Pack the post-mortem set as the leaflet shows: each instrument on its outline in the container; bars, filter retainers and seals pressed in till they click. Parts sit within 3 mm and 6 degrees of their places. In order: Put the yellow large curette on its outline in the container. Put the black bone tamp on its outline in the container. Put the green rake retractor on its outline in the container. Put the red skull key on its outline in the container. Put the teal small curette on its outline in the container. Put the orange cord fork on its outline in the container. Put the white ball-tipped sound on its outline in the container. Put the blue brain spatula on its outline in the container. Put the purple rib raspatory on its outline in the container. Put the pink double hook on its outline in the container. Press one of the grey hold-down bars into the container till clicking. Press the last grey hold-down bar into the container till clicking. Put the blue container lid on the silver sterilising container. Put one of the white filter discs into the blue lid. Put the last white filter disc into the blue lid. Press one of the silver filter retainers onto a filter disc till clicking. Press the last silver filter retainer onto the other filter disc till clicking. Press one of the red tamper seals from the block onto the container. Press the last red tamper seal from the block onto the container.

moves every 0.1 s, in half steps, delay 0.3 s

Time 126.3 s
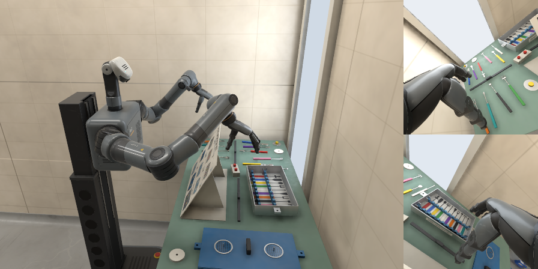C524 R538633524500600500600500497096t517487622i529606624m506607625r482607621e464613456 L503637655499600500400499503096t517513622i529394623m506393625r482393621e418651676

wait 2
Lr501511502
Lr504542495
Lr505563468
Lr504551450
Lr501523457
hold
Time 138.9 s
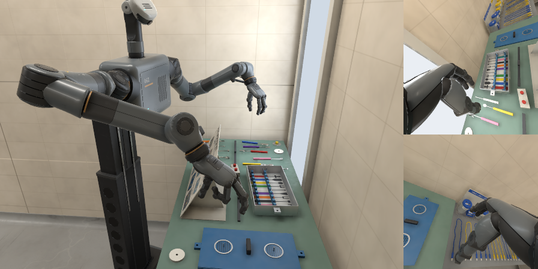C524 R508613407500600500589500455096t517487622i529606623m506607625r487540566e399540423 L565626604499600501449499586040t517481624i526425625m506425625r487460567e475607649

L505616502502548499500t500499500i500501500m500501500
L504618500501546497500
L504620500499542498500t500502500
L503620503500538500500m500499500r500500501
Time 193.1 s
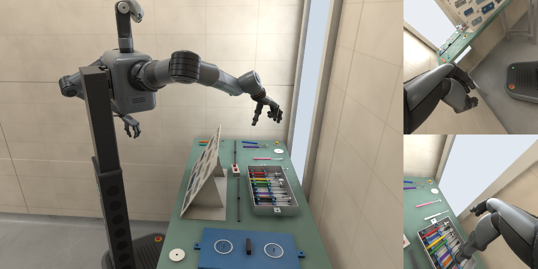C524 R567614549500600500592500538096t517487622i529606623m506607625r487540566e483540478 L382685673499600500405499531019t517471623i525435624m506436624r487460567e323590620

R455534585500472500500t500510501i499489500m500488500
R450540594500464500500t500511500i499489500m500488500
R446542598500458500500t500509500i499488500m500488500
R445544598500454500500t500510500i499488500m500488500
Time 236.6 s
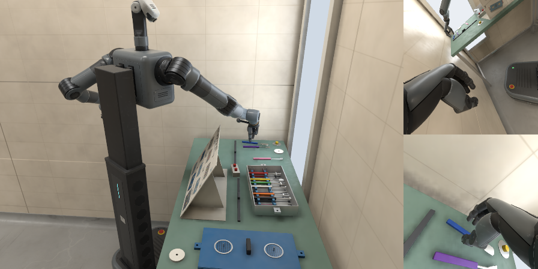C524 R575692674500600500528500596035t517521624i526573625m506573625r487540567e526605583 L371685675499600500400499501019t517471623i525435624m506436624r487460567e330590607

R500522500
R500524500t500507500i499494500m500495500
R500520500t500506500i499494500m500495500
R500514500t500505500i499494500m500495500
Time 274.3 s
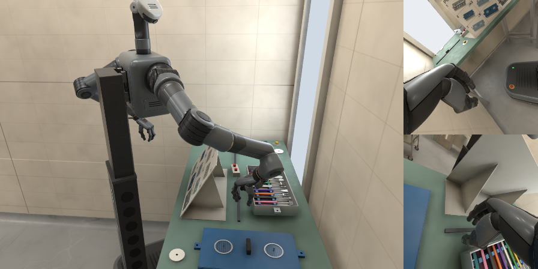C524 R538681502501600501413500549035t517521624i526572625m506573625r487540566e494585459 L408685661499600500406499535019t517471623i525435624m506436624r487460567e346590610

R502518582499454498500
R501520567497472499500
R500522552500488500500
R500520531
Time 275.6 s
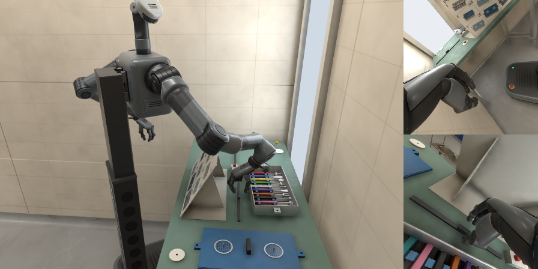C524 R539689527500600500401500511035t517521624i526572625m506573625r487540566e505601477 L408685661499600500406499535019t517471623i525435624m506436624r487460567e346590610

R498522501t500507500i499495500m500494500
R500512500t500506500i500495500m500494500
R500506500t500506500i499495500m500494500
Rt500505500i499494500m500494500
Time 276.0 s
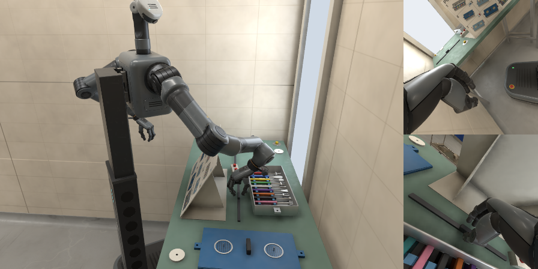C524 R538694526500600499401500511022t517529624i525567625m506567625r487540566e505604479 L408685661499600500406499535019t517471623i525435624m506436624r487460567e346590610

Ri499494500m500494500
Rt501507498i500497499m500497499
Rt502519493i499493497m500493496r500501498
Rt503525490i499491496m500490494r500500497
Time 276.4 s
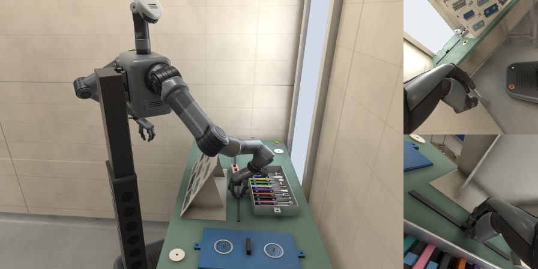C524 R538695526500600499401500511009t517534625i525560625m506560625r487540566e505604479 L408685661499600500406499535019t517471623i525435624m506436624r487460567e346590610

Rt502520492m500491495
R500492500t502521492i499488496m500489495r500500497
R500484500t503522491m500488495r500500497
R500472500t503523490i499487495r500500497
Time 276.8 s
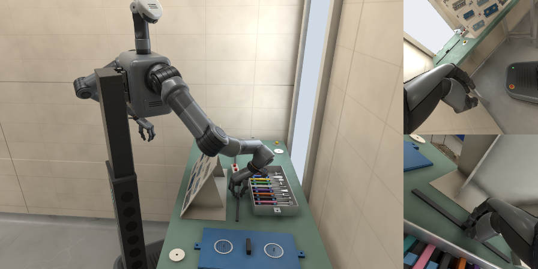C524 R538695526500600499401500511006t517537624i525561625m506560625r487540564e505604479 L408685661499600500406499535019t517471623i525435624m506436624r487460567e346590610

R500464500r500500497
R500466500t503522491i499488496
R500474500501502502500r500501497
R500486500
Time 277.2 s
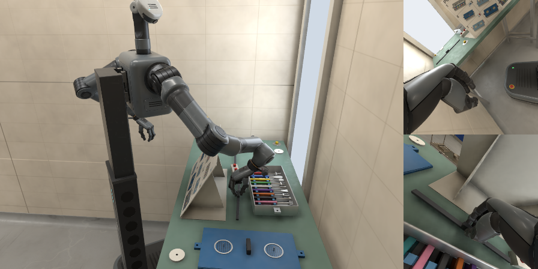C524 R538690526500600499401500511006t517537623i525560624m506560625r487540560e505602477 L408685661499600500406499535019t517471623i525435624m506436624r487460567e346590610

R500494500
Rt503521492m500489495r500501499
hold
hold
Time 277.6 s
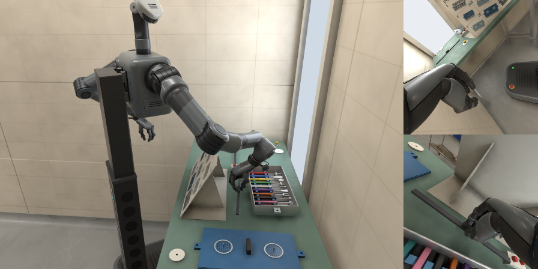C524 R538686526500600499401500512006t517537623i525560625m506560625r487541557e505600475 L408685661499600500406499535019t517471623i525435624m506436624r487460567e346590610

R511480503500498500500t502520492i499489496r500501500
R529460508m500490495
R562454515500496500500
R591460523500492500500
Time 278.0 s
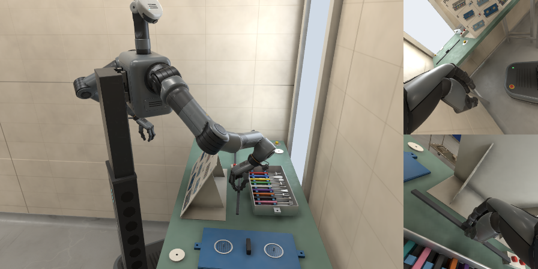C524 R540683527500600499401500511006t516537624i525560625m506560625r486543557e505600475 L408685661499600500406499535019t517471623i525435624m506436624r487460567e346590610

R608474530498490501500
R610488531497488499500
R598500528499490498500
R579508522499494498500
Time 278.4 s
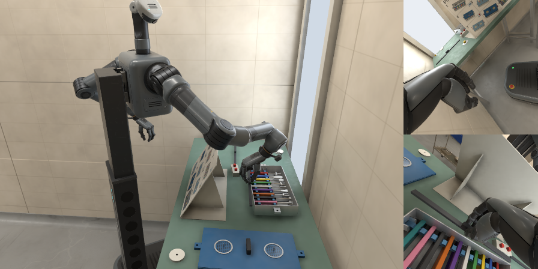C524 R556676531499600499400499506006t516537624i525560625m506560625r486543557e515599486 L407685661499600501406499535019t517471623i525435624m506436624r487460567e346590610

R554512513499496498500
R533514508
R520512503
R510510502
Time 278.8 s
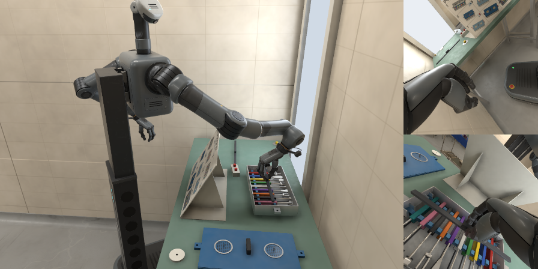C524 R574677536499600499400499501006t516537624i525560625m506560625r486543557e525598506 L408685661499600500406499535019t517471623i525435624m506436624r487460567e346590610

R504506500
hold
hold
hold
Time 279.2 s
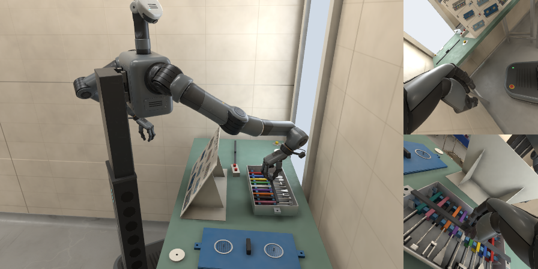C524 R577679537500600499400500501006t516537624i525560625m506560625r486543557e526598512 L408685661499600500406499535019t517471623i525435624m506436624r487460567e346590610

R499510498497500499500
R499518498
R500522500498502501500
R500524500
R499522503500500500500
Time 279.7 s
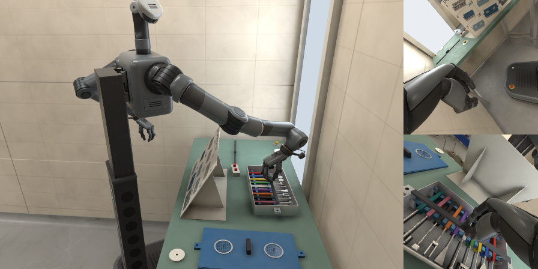C524 R576681536500600498400500501006t516537624i525560625m506560625r486543557e526599513 L408685661499600500406499535019t517471623i525435624m506436624r487460567e346590610

R500518500
R500514500
R500512500
R502510499t503521492m500489495
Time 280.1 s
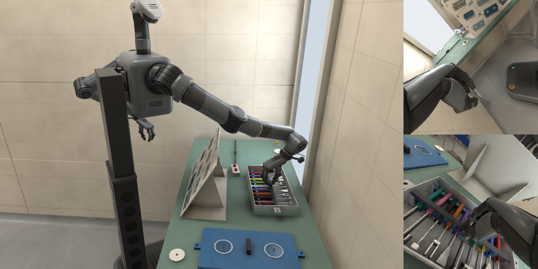C524 R576686536499600498400499501006t516537624i525560625m506560625r486543557e527599519 L408685661499600500406499535019t517471623i525435624m506436624r487460567e346590610

R500510500
hold
Rt503522491i499489496
hold
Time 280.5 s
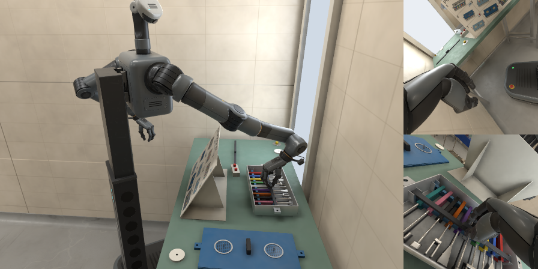C524 R576688536500600498400500501006t516537624i525560624m506559624r486543557e527599524 L407685661500600500406499535019t517471623i525435624m506436624r487460567e346590610

Rt503523491i499488496m500489495
hold
R500512500m500488495
R500516500e500498522
R496518500e503498523
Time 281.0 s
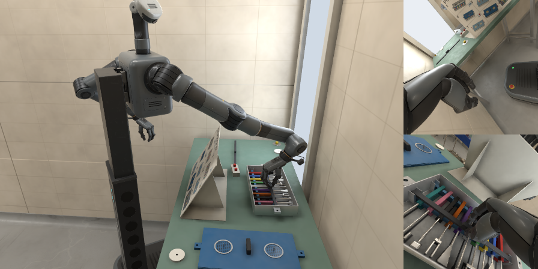C524 R576688536500600498400500501006t517537623i525560625m506559624r486543557e527599524 L407685661500600500406499535019t517471623i525435624m506436624r487460567e346590610

R497520499e504496525
hold
hold
R499518498
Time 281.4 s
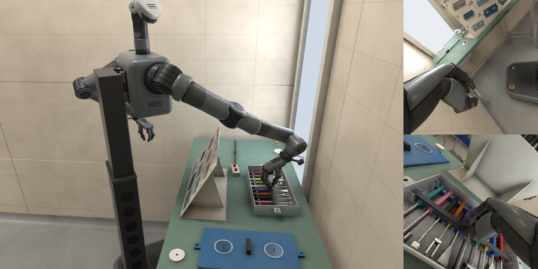C524 R576688536500600497400500501006t516537623i525560624m506559624r486543557e528597529 L407686661500600500406500535019t517471623i525435624m506436624r487460567e346590610

hold
Rt502518494i499492497m500492497
Rt501506498i500497499m500497499
Rt500499500i500501500m500501500
Rt500498500i500501500
R499512498t500498500i500501500m500501500
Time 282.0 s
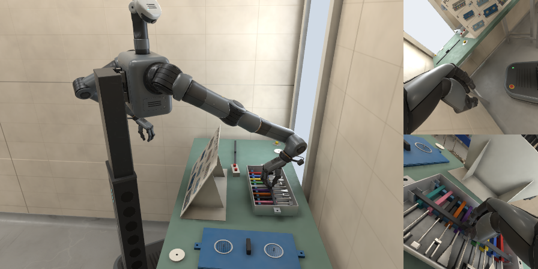C524 R576688536500600497400500501006t516537623i525560624m506560624r486543557e528597529 L407686661500600500406500535019t517471623i525435624m506436624r487460567e346590610

R500504500t500498500i500502500m500502500e500498513
R502500499500500500500t500494500i500505500m500505500r500499501e500498509
R504488500i501506500m500506500r500499505e506498454
R504472498i500503500m500504500r500497506e510490416
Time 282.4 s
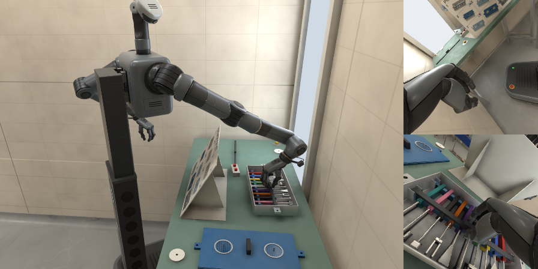C524 R576690536499600498400499501011t516534624i525562624m506561624r486543557e528597531 L407685661499600500406499535019t517471623i525435624m506436624r487460567e346590610

R498458496i500499500m500500501r500498507e510480414
R496454497r500499505
R497462499m500498500
R499474503r500500502
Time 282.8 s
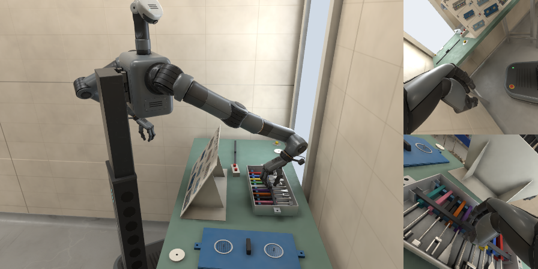C524 R577685536499600497400499501021t516529624i525567624m506567624r487540562e529595517 L408685661499600500406499535019t517471623i525435624m506436624r487460567e346590610

R499488503
hold
hold
hold
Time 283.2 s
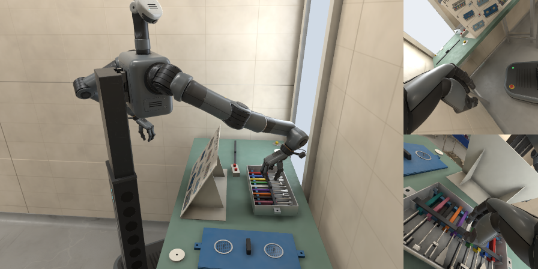C524 R577678536500600497400500501019t516529624i525565624m506565624r487540566e530592511 L407685661499600500406499535019t517471623i525435624m506436624r487460567e346590610

hold
R501498502 L500506500
R501498502e503506489 L500514500e500514500
Re502514478 L500524500e500526500
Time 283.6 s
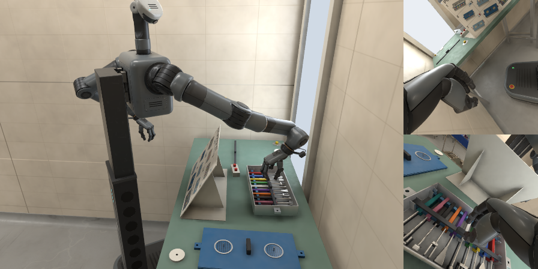C524 R577678536499600498400499501019t516529624i525565624m506565624r487540567e530592511 L408685661499600500406499535019t517471623i525435624m506436624r487460567e346590610

Re501518477 L500528500e499530498
Re501516479 L500528500e500530500
R499500498e501516484 L500526500e500526500
Re502512490 L500518500e500518500
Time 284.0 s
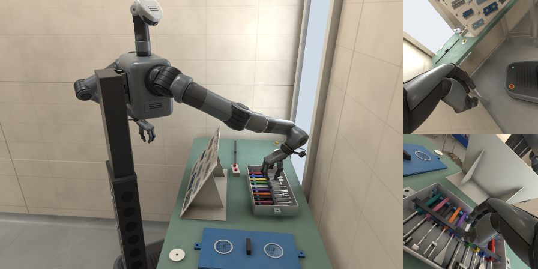C524 R577678536500600498400500501019t516529624i525565624m506565624r487540567e530595508 L408690661499600500406499535019t517471623i525435624m506436624r487460567e346594610

L498508501e500510500
Le500502500
hold
hold
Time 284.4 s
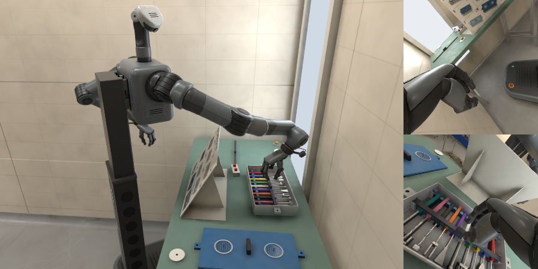C524 R577678536499600498400499501019t516529624i525565624m506565624r487540567e530597505 L407694661499600500406499535019t517471623i525435624m506436624r487460567e346599610

hold
R496514500503504501500t501498500i500502500m500502500
R493528499504506500500
R495532498
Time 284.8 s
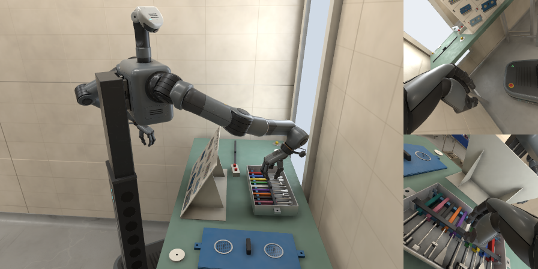C524 R577678536499600498400499501019t516529624i525565624m506565624r487540567e530597505 L407694661499600500406499535019t517471623i525435624m506436624r487460567e346598610

R500530500t500499500
R500526500
R501518502
R500510500 L500502500
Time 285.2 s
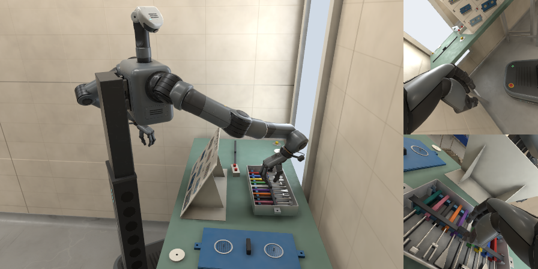C524 R576684536499600500400499504023t517527624i525567624m506567624r487540567e529600507 L407694661499600500406499535019t517471623i525435624m506436624r487460567e346598610

R500504500
hold
hold
R500500500
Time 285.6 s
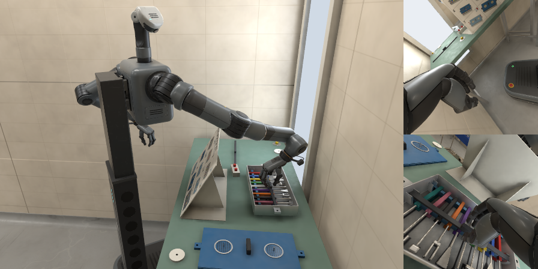C524 R576687536499600500400499504023t517527624i525567624m506567624r487540567e529601509 L407694661499600500406499535019t517471623i525435624m506436624r487460567e346599610

hold
Rt500503500i500498500m500498500
Rt500505500i500496500m500495500
R500502500t500505500i500496500
Rt500505500i500496500m500495500
Rt500504500i500496500m500495500
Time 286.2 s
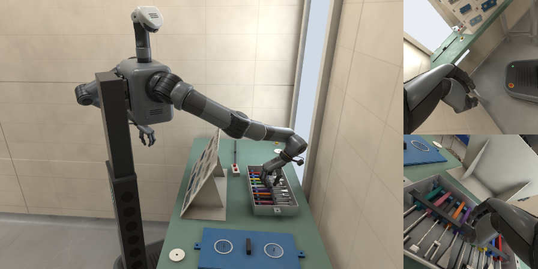C524 R576687536499600500400499504021t517528624i525566624m506566624r487540567e529601509 L407694661499600500406499535019t517471623i525435624m506436624r487460567e346599610

Rt500504500i500496500m500495500
Rt500499500i500495500
Rt500509497i500497499m500496498
Rt503525490i499490496m500489494r500500498
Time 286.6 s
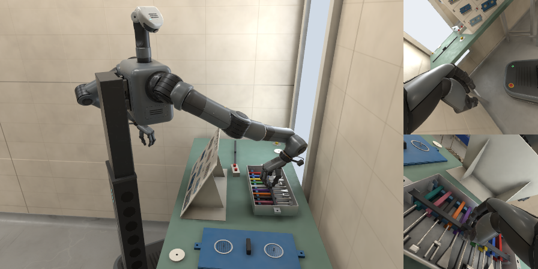C524 R576687536499600500400499504010t517533624i525560625m506559625r487540567e529601509 L408694661499600500406499535019t517471623i525435624m506436624r487460567e346599610

Rt505537481i499484492m500483490r500500497
Rt505535482
Rt505535482i499483493m500483491r500500497
Rt506535482m500482491r500500497
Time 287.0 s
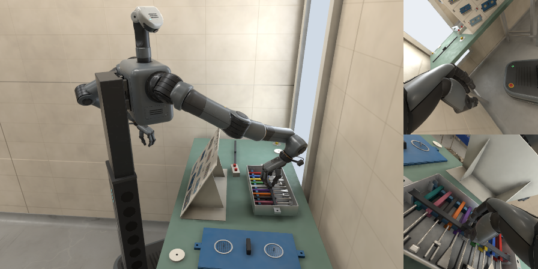C524 R576687536499600500400499504006t517536623i525558624m506558624r487540565e529601509 L408694661499600500406499535019t517471623i525435624m506436624r487460567e346599610

Rr500500497
Rt505533484i499484493m500484491r500500497
Rt505530486i499486494m500485492r500500497
Rt505528488i499487495m500486493
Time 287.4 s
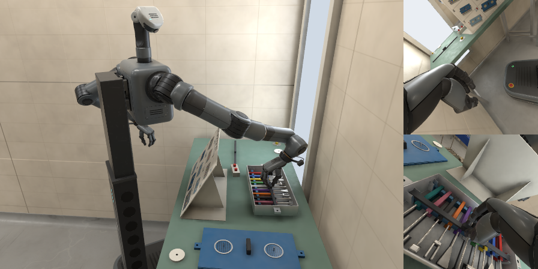C524 R576687536499600500400499504005t516536623i525558624m506558624r487540561e529601509 L408694661499600500406499535019t517471623i525435624m506436624r487460567e346599610

R500500500t504527488i499488495m500487493r500501498
Rt504526489
Rt504525490i499489496m500488494r500501499
Rr500501499
